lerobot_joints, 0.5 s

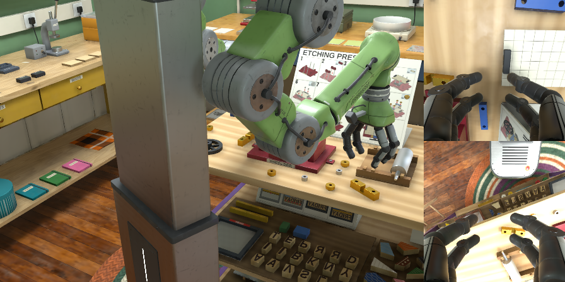R joints -4 -53 83 85 114 155 26, 346 -188 184, 0 0 -100, -3 100 0, 48, tips 18 -32 146, 18 32 147, -18 32 146, -18 -32 147. L joints 27 22 33 37 143 114 -41, 543 426 75, -1 -1 -100, 92 40 -1, 36, tips 19 26 146, 18 -26 147, -18 -26 147, -18 26 146. Torso joints 817. Base. Camera -522 -784 715, 51 74 -43, 81 -59 -4
{"right_j1.pos": -3.7, "right_j2.pos": -53.0, "right_j3.pos": 83.0, "right_j4.pos": 85.3, "right_j5.pos": 113.6, "right_j6.pos": 154.9, "right_j7.pos": 25.9, "right_grip.pos": 38, "right_thumb_x.pos": 18.3, "right_thumb_y.pos": -31.7, "right_thumb_z.pos": 146.4, "right_index_x.pos": 18.4, "right_index_y.pos": 31.9, "right_index_z.pos": 146.6, "right_middle_x.pos": -18.4, "right_middle_y.pos": 31.9, "right_middle_z.pos": 146.5, "right_ring_x.pos": -18.4, "right_ring_y.pos": -32.0, "right_ring_z.pos": 146.7, "left_j1.pos": 26.9, "left_j2.pos": 21.9, "left_j3.pos": 33.2, "left_j4.pos": 37.3, "left_j5.pos": 142.7, "left_j6.pos": 114.4, "left_j7.pos": -40.9, "left_grip.pos": 29, "left_thumb_x.pos": 18.8, "left_thumb_y.pos": 26.1, "left_thumb_z.pos": 146.2, "left_index_x.pos": 18.4, "left_index_y.pos": -26.3, "left_index_z.pos": 146.9, "left_middle_x.pos": -18.4, "left_middle_y.pos": -25.9, "left_middle_z.pos": 146.8, "left_ring_x.pos": -18.4, "left_ring_y.pos": 25.6, "left_ring_z.pos": 146.3, "t1.pos": 816.8, "forward.pos": 0.0, "left.pos": 0.0, "turn_left.pos": 0.0}

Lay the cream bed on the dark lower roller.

{"right_j1.pos": -3.5, "right_j2.pos": -53.1, "right_j3.pos": 83.0, "right_j4.pos": 85.3, "right_j5.pos": 113.6, "right_j6.pos": 154.9, "right_j7.pos": 25.7, "right_grip.pos": 38, "right_thumb_x.pos": 18.3, "right_thumb_y.pos": -32.2, "right_thumb_z.pos": 146.3, "right_index_x.pos": 18.4, "right_index_y.pos": 32.0, "right_index_z.pos": 146.5, "right_middle_x.pos": -18.4, "right_middle_y.pos": 31.9, "right_middle_z.pos": 146.4, "right_ring_x.pos": -18.4, "right_ring_y.pos": -31.9, "right_ring_z.pos": 146.6, "left_j1.pos": 29.7, "left_j2.pos": 33.6, "left_j3.pos": 20.4, "left_j4.pos": 30.2, "left_j5.pos": 148.6, "left_j6.pos": 101.9, "left_j7.pos": -37.7, "left_grip.pos": 29, "left_thumb_x.pos": 18.9, "left_thumb_y.pos": 26.2, "left_thumb_z.pos": 146.2, "left_index_x.pos": 18.4, "left_index_y.pos": -26.9, "left_index_z.pos": 146.6, "left_middle_x.pos": -18.4, "left_middle_y.pos": -25.8, "left_middle_z.pos": 146.9, "left_ring_x.pos": -18.4, "left_ring_y.pos": 25.7, "left_ring_z.pos": 146.3, "t1.pos": 816.8, "forward.pos": 0.1, "left.pos": 0.0, "turn_left.pos": 0.0}
